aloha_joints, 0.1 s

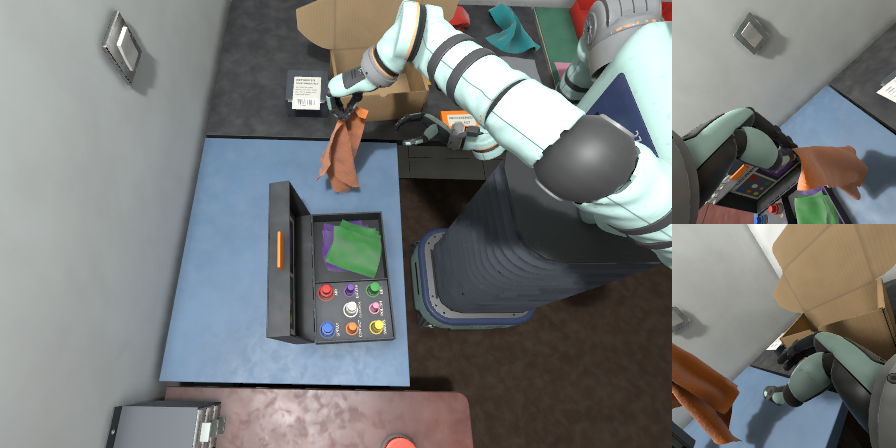R joints -12 10 -31 127 -49 -61 162, 416 -172 129, 93 33 -17, 34 -94 0, 35, tips 13 16 104, 18 63 105, 4 63 105. L joints 125 20 -102 67 113 -79 102, 572 -81 318, 0 0 -100, -100 -8 0, 0, tips 12 -34 104, 19 -41 105, 4 -34 103. Torso joints 265. Base. Camera 601 379 870, -2 -39 -92, -100 1 2
[2.180, 0.345, -1.779, 1.177, 1.977, -1.372, 1.785, 0.00, 0.012, -0.034, 0.104, 0.019, -0.041, 0.105, 0.004, -0.034, 0.103, -0.203, 0.173, -0.546, 2.214, -0.858, -1.072, 2.832, 0.43, 0.013, 0.016, 0.104, 0.018, 0.063, 0.105, 0.004, 0.063, 0.105, 0.265, 0.000, 0.000, 0.000]

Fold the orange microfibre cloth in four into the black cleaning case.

[2.180, 0.345, -1.779, 1.177, 1.977, -1.372, 1.785, 0.01, 0.015, -0.056, 0.093, 0.016, -0.024, 0.097, 0.004, -0.030, 0.101, -0.203, 0.173, -0.546, 2.214, -0.859, -1.072, 2.832, 0.43, 0.013, 0.016, 0.104, 0.018, 0.063, 0.105, 0.004, 0.063, 0.105, 0.265, 0.000, 0.000, 0.000]
